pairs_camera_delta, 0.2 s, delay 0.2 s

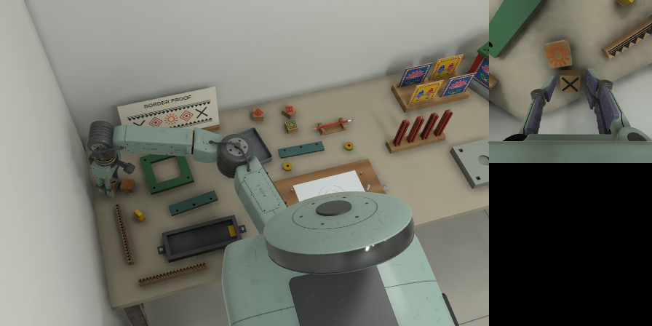R -409 59 1628, -11 52 85, -30 80 -52, 52. Base. Camera 1446, 2 -54 -84

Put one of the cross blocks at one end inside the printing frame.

position x=+0 y=+2 z=+4 rotation rx=+0.0 ry=-0.3 rz=-0.4 grip=-45 | base forward=+0 left=+0 turn_left=+0.0
